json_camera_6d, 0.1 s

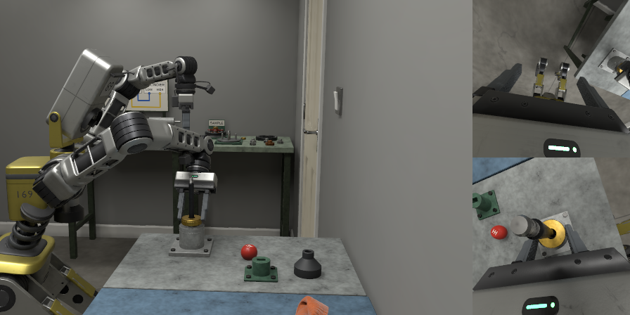R -120 159 1368, -9 92 -38, -99 -3 15, 53. L -166 -90 1660, -1 98 18, 13 18 -98, 110. Base. Camera 1294, 1 -98 -18
{"right": {"position": [-0.120, 0.159, 1.368], "rotation": [-0.121, -0.389, -0.913, -0.989, -0.034, 0.146], "gripper": 0.053}, "left": {"position": [-0.166, -0.090, 1.660], "rotation": [0.992, -0.013, 0.125, 0.125, 0.176, -0.976], "gripper": 0.110}, "base": [0.000, 0.000, 0.000]}

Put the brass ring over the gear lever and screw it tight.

{"right": {"position": [-0.122, 0.160, 1.367], "rotation": [-0.236, -0.395, -0.888, -0.958, -0.057, 0.280], "gripper": 0.067}, "left": {"position": [-0.167, -0.090, 1.659], "rotation": [0.992, -0.013, 0.125, 0.125, 0.175, -0.976], "gripper": 0.110}, "base": [0.000, 0.000, 0.000]}
